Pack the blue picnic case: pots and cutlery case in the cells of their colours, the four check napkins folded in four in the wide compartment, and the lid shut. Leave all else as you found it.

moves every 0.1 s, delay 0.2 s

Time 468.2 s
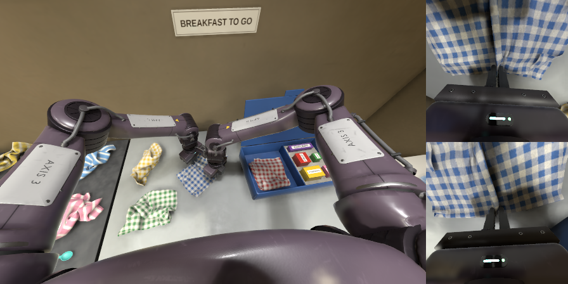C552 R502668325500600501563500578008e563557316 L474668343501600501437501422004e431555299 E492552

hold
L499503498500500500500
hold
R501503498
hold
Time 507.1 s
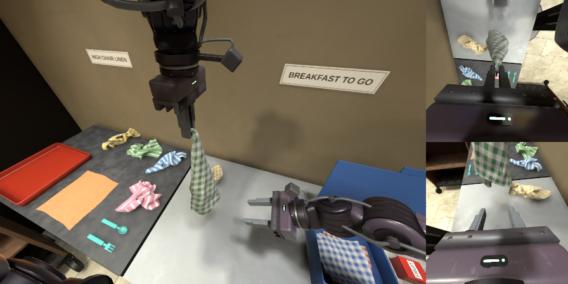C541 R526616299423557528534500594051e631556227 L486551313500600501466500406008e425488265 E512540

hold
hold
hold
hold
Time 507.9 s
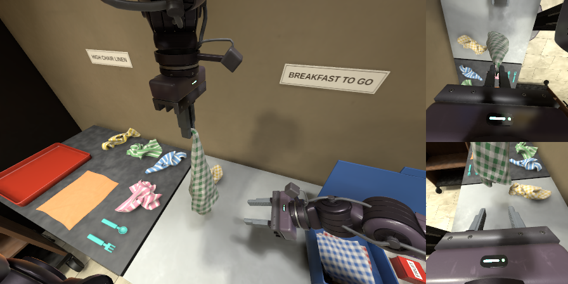C541 R526616299423557528534500594051e631556227 L486551313500600501466500406008e425488265 E512540

hold
hold
R499498501500502501500 L500499502500493500500
R500497503501505502500 L501499505500487500500e508499502
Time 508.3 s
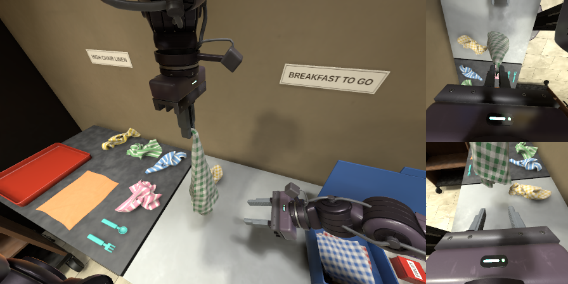C541 R526616299423557528534500594051e631556227 L486551313500600501466500406008e425488265 E512540

R500498503501506503500 L502500506500486500500e509497499
R500498503501506502500 L503499506500486499500e508498501
R500497503501505502500 L502499506500486499500
R500498503501505502500 L501500506500486500500
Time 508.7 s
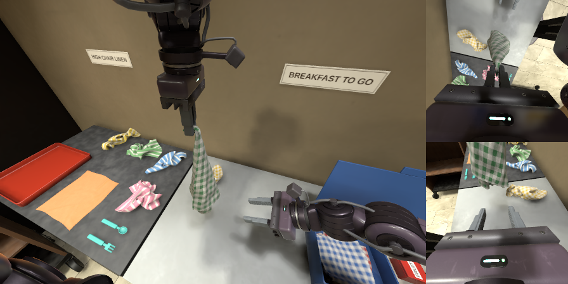C541 R527615301423554534541500591051e631556225 L487551316500600500484500401008e428487265 E512540

R500498504502506502500 L502500507500485500500e509499504
R500498503502506502500 L502500506500485500500e509498500
R500497503501505502500 L502499505500486500500e508499502
R501497503501505502500 L502499505500486499500
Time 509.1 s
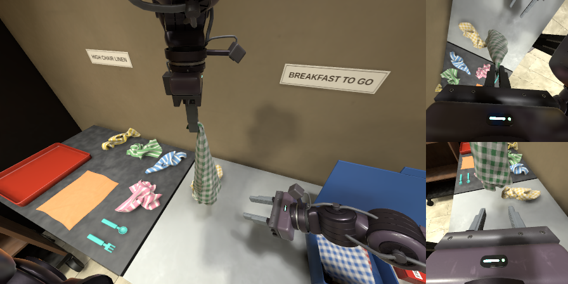C541 R527615303425551542548500588051e631557223 L488551319500600500507500400008e431487266 E512540

R500497503501506502500 L502499507500486499500
R499498504501506502500 L502499507500486500500
R500498503502505502500 L502500506500486500500e510500503
R500497503502505503500 L502500506500486500500e510499499
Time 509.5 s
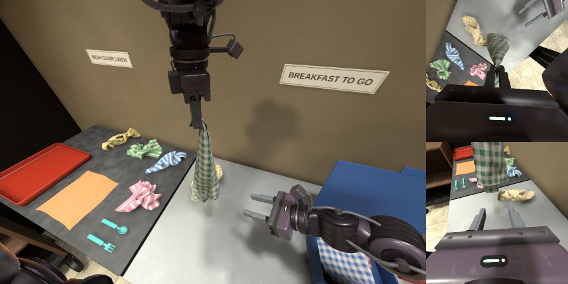C541 R528614305427548549556500583051e631558221 L490550322500600500528499404008e433487268 E512540

R500497503502506502500 L502499505501485500500e509499502
R499498503502506502500 L502499505501486500500e507501506
R497498504502506502500 L501500506500486500500e508501504
R497498505502505502500 L501500507500486500500e510499502
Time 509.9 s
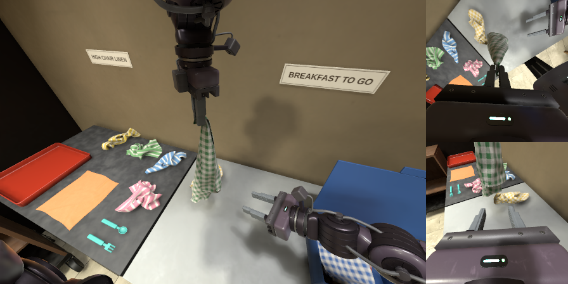C541 R528613306430544556563500578051e631559220 L491550325500600500549500413008e436487269 E512540

R498497505502505502500 L502500506500486500500e509500503
R498497504502506502500 L502499505500486499500
R497498503502506502500 L502499505500486499500
R498498504502506501500 L501499505500485500500e510501504
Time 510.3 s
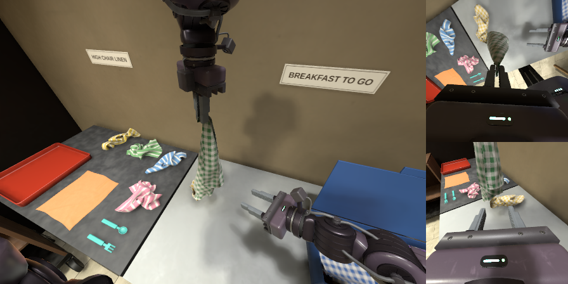C541 R527612309434540563569500572051e631559222 L493551329500600500567500426008e440487270 E512540

R498497504502505501500 L502500506500486500500e512500501
R498497504503505502500 L502500506500486500500e510501503
R499498504503506502500 L502500505500486500500
R498498504502506502500 L502500505500486500500
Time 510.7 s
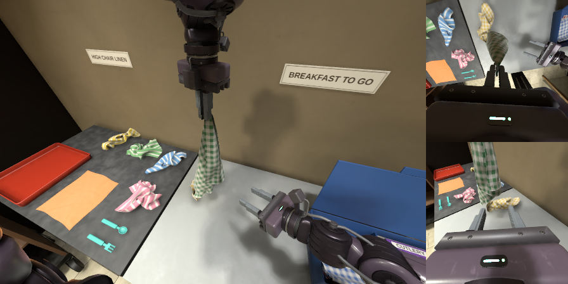C541 R527611311438536570575500566051e631560224 L494550332500600500582500442008e443487271 E512540

R497497504502505502500 L501499506500486500500e510501502
R498498503502505502500 L501499505500487500500e509500501
R499499501 L501499502501492500500e506501502
hold
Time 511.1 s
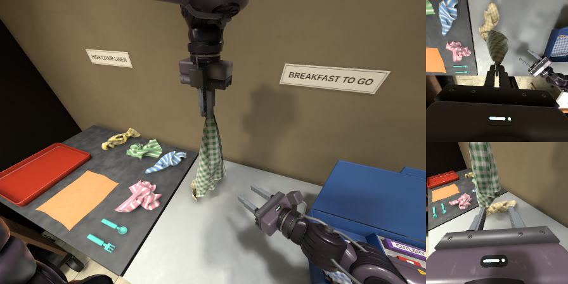C541 R527610313444532576580500559051e631563228 L496551334500600499592500462008e446488273 E512540

hold
hold
hold
L498500499
